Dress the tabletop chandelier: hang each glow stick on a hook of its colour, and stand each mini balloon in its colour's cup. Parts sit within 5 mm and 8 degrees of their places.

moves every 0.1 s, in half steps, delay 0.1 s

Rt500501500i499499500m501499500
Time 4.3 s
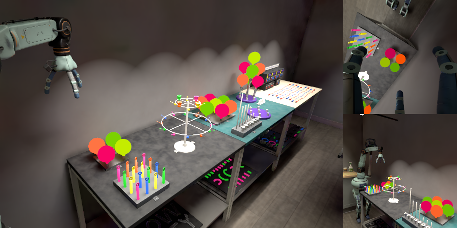C525 R390578471501600500428500569142t500418647i571541647m429541647e369533389

Ri496498501m503498501
Rt500520506i483490505m504498500
Rt500525507i483490505m504498500
Rt500525506i483490504m504498500
Rt500522502i483490502m505497500
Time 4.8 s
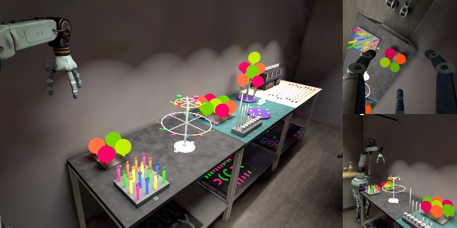C525 R390578471501600500428501569119t500439653i556532651m434538647e369533389

Rt500515501i483490501m506497501
Rt500512499i483490499m506497500
Rt500509499i485491499m506497500
Rt500508498i488493498m505497500
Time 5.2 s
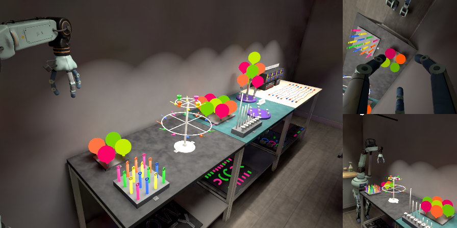C525 R390578471501600500428501569085t500458654i536521652m441534648e369533389

Rt500509497i491495497m505497499
Rt500509496i494497497m505497499
Rt500509495i495497497
Rt500507496i496498497
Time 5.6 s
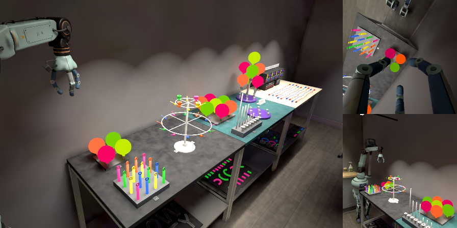C525 R390578471501600500428501569062t500471649i524514649m448530647e369533389

R500494500
R500478500e500480500
R500460500e498460499
R503450503501500498500e498448499
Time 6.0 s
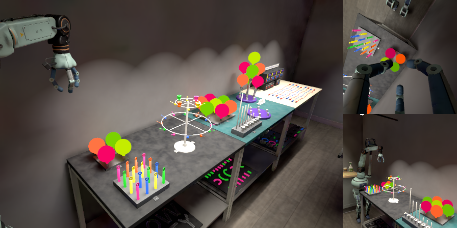C525 R389573471501600500428500569057t500475647i521512646m449530647e369529389

R503450503e500452500
R500454500e500452500
R500464500e498450499
R500480500499500502500e498450496
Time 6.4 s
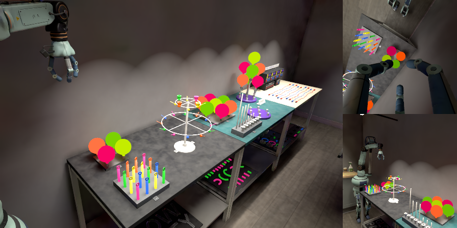C525 R390564471502600501428501569057t500475647i521512646m449530647e369521389

R500496500
R500506500
hold
hold
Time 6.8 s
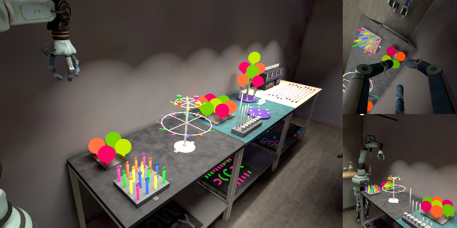C525 R390564471500600499428501569057t500475647i521512646m449530647e368514388

hold
hold
B500498501
B500496503
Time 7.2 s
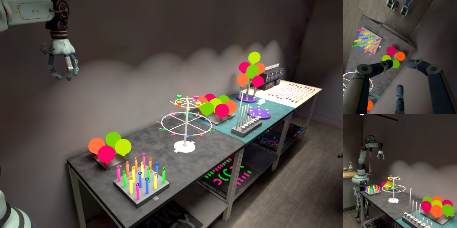C525 R390563471501600500428501569057t500475647i521512646m449530647e368515388

B500493506
B500490508
B500487509
B500485511
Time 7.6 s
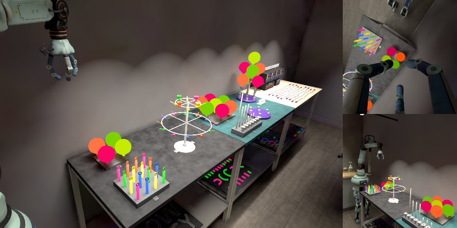C525 R390563469501600500426501568057t500475647i521512646m449530647e371515385

B500483513
B500481515
B500478516
B500476518
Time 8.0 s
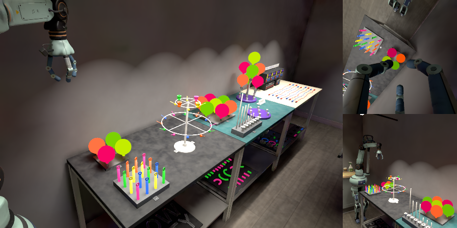C525 R392563464501600500423501564057t500475647i521512646m449530647e377515380

B500474520
B500472521
B500471522
B500469524
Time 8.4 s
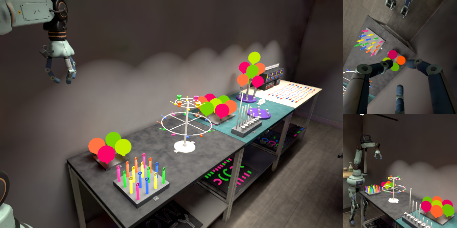C525 R395563458501600500420501560057t500475647i521512646m449530647e383515374

B500467525
B500466526
B500464527
B501464527
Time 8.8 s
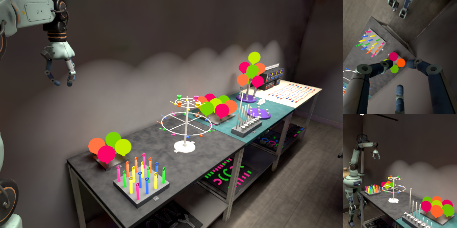C525 R398563450501600500415501553057t500475647i521512646m449530647e393515366

B501463528
B500462529
B500461530
B500461530
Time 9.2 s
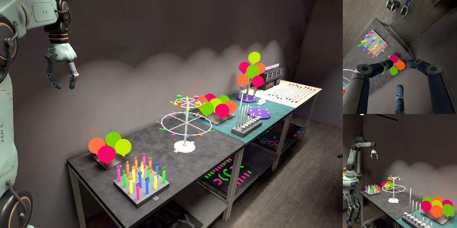C525 R403563442501600500411501546057t500475647i521512646m449530647e405515358

B501461530
B501460530
B500461529
B500461529
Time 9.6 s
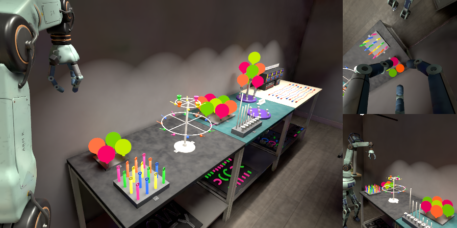C525 R411563433501600500407501536057t500475647i521512646m449530647e422515348

B500462529
B501463528
B501464528
B500465527
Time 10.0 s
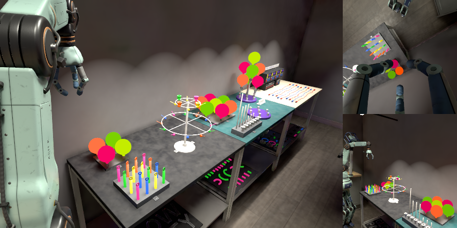C525 R416563427501600500404501529057t500475647i521512646m449530647e433515344

B500466526
B500467525
B500469523
B500471522
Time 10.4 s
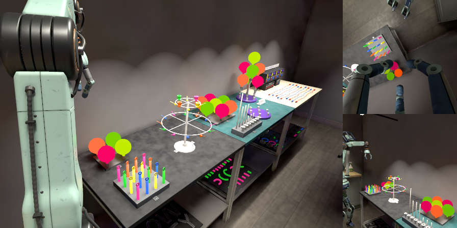C525 R422563420501600500402501521057t500475647i521512646m449530647e446515339

B500472521
B500474519
B500476518
B500479516
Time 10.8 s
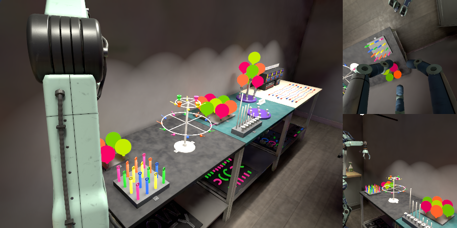C525 R429563416501600501401501514057t500475647i521512646m449530647e459515336

B500481514
B500484513
B500486511
B500488509
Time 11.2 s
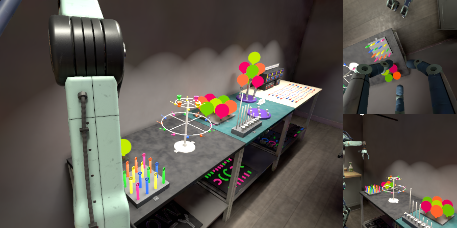C525 R432563413501600501401501511057t500475647i521512646m449530647e465515335

B500490507
B500493505
B500496503
hold
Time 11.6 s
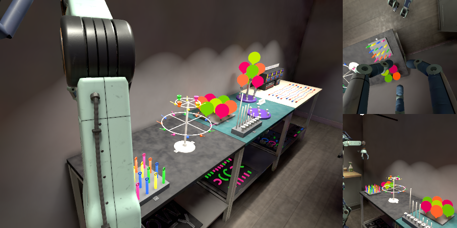C525 R434563412501600501400501509057t500475647i521512646m449530647e469515334

B500499501
B501497502
B503495504
B504492506
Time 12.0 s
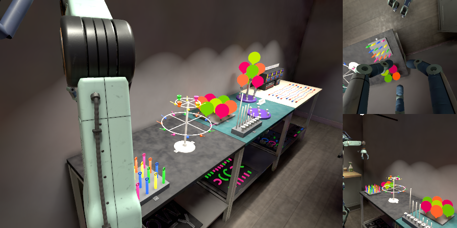C525 R434563412501600501400501508057t500475647i521512646m449530647e469515334

B505490508
B506488509
B507486510
B508484512
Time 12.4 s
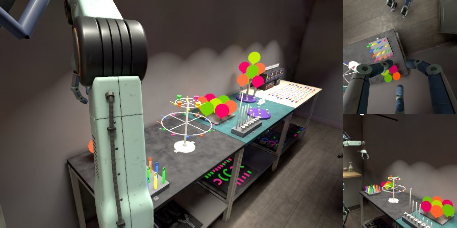C525 R437563413501600501400501505057t500475647i521512646m449530647e475515337

B509482514
B510480515
B511479516
B512477518
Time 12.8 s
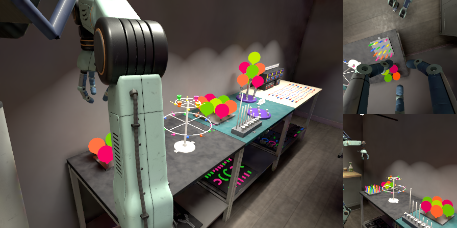C525 R441563415501600501400501501057t500475647i521512646m449530647e483515340

B513475519
B514473520
B515472521
B516470522
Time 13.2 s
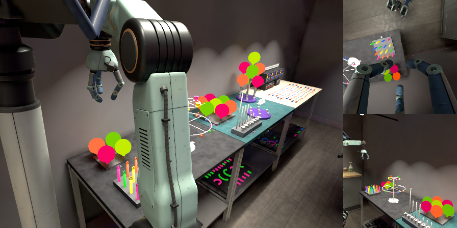C525 R447563418501600501400501495057t500475647i521512646m449530647e493515346

B516469523
B517468525
B517467526
B518466526
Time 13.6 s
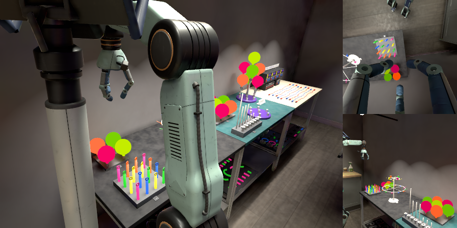C525 R454563422501600501401501487057t500475647i521512646m449530647e506515354

B519465527
B519463528
B519463528
B520462529
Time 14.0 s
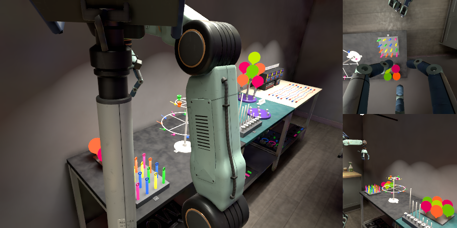C525 R461563427501600501402501480057t500475647i521512646m449530647e516515361

B520462529
B521461529
B521461530
B521461530
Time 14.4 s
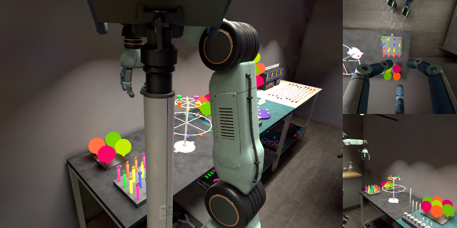C525 R469563433501600501404501471057t500475647i521512646m449530647e529515372

B521461530
B521461530
B521461530
B520461529
